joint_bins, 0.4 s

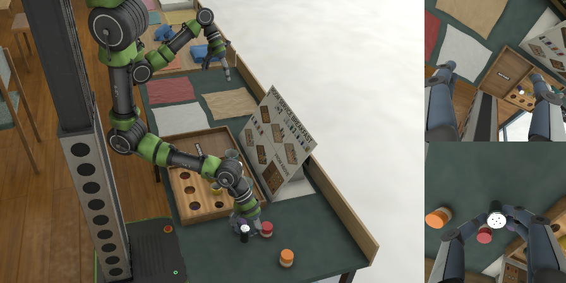R joints 31 -12 97 -15 -47 -157, 384 -429 87, 0 0 -100, -67 74 0, 24, tips 0 -21 145, 12 20 146, -12 21 146. L joints 16 -1 123 40 -106 121, 447 252 303, 0 0 -100, 50 -87 0, 126, tips 0 75 145, 12 -74 147, -12 -74 147. Torso joints 811. Base. Camera 101 -1199 1135, 17 76 -63, 97 -22 -1

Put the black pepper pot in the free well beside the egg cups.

106 111 160 113 108 153 19 128 129 127 128 127 128 128 126 128 128 128 128 128 128 128 255 128 128 128 128 128 128 128 128 128 128 128 128 128
